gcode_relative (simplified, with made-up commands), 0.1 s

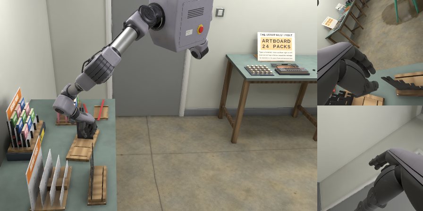R 537 -354 622, 55 -21 -80, 83 24 51, 96, tips 15 -12 123, 26 105 124, 5 106 125, -16 106 122, -40 102 103. L 140 479 250, 0 -3 -100, 25 97 -2, 16, tips 15 -31 124, 22 -62 125, 5 -62 125, -12 -63 122, -32 -64 109. Base. Camera -964 1237 1189, 57 -66 -50, -73 -68 6

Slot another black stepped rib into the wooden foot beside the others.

T2 G91 G1 X-23.1 Y14.5 Z-5.4 A0.4 B-0.3 C-5.0 S16.3
